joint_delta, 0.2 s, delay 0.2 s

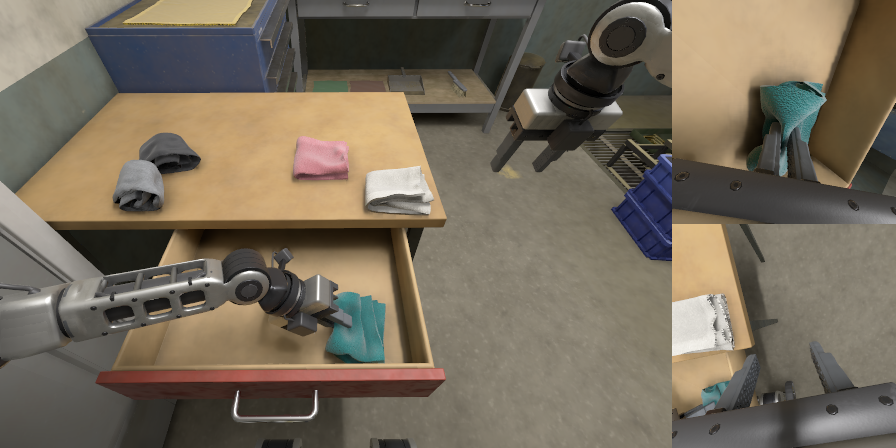R joints 87 58 -82 97 82 -85 -142, 508 -295 932, 23 2 -97, 2 -100 -2, 60. L joints 43 37 -82 105 68 -43 -120, 338 -10 710, 1 -65 -76, 1 -76 65, 9. Torso joints 358. Base. Head 0 49. Camera 118 0 1228, 66 0 -75, 0 -100 0

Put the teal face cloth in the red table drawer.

L500500499500496497503496 B500500500 E499501
